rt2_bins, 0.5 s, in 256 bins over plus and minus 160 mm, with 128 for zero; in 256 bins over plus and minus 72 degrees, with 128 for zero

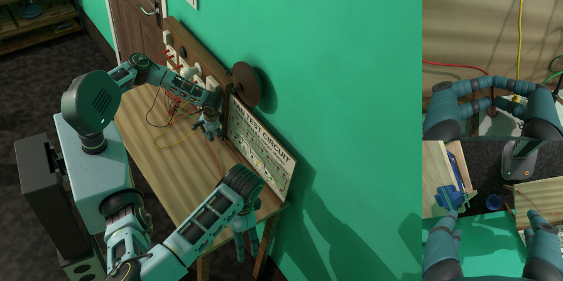R 314 -355 436, 0 0 -100, 0 100 0, 112, tips 19 -66 131, 19 66 131, -19 66 131, -19 -66 131. L 508 275 51, 1 18 -98, -17 97 17, 0, tips 19 5 108, 19 -6 109, -19 -9 108, -19 9 109. Base. Camera 52 -763 1382, 26 58 -77, 92 -39 2

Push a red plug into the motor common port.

0 129 128 128 128 128 128 0 128 128 128 128 128 128 128 128 128 128 128 128 120 126 128 128 128 128 201 128 141 130 128 115 130 128 115 130 128 141 131 128 128 128
